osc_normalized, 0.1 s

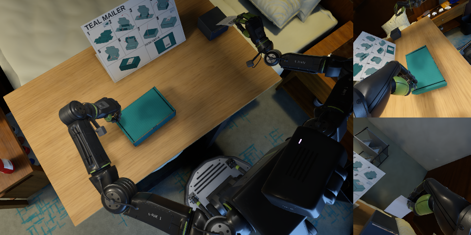R 579 -432 194, 90 -9 -43, 43 -4 90, 0, tips 15 39 123, 21 50 125, 4 52 125, -13 49 121, -27 49 109. L 576 231 164, -13 5 -99, -14 99 7, 0, tips 15 -41 124, 21 -51 126, 4 -50 125, -13 -51 121, -27 -53 109. Base. Camera 197 251 1125, 23 -20 -95, -65 -76 1

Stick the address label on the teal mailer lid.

[0.000, 0.000, 0.000, 0.000, 0.000, 0.000, 1.00, 0.000, 0.000, 0.000, 0.000, 0.000, 0.000, 0.000, 0.000, 0.000, 0.000, 0.000, 0.000, 0.000, 0.000, 0.000, 0.000, 0.000, 0.000, 0.000, 0.000, 0.000, 1.00, 0.000, 0.000, 0.000, 0.000, 0.000, 0.000, 0.000, 0.000, 0.000, 0.000, 0.000, 0.000, 0.000, 0.000, 0.000, 0.000, 0.000, 0.000]
